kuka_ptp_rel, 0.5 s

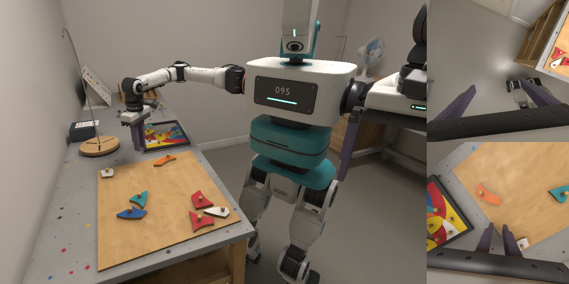R joints 92 91 -92 105 -93 90 -96, 364 -514 101, 2 -6 -100, 94 34 0, 26. L joints -22 132 38 100 129 -91 32, 409 318 311, 0 0 -100, 0 -100 0, 128. Torso joints 334. Base. Camera 850 295 573, -69 -57 -46, -63 78 -2

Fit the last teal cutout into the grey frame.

R: PTP_REL {A1 1.51, A2 -23.69, A3 -2.38, A4 -7.91, A5 2.77, A6 -0.81, A7 4.86}
L: PTP_REL {A1 0.21, A2 0.12, A3 -0.29, A4 0.08, A5 0.14, A6 0.16, A7 -0.08}
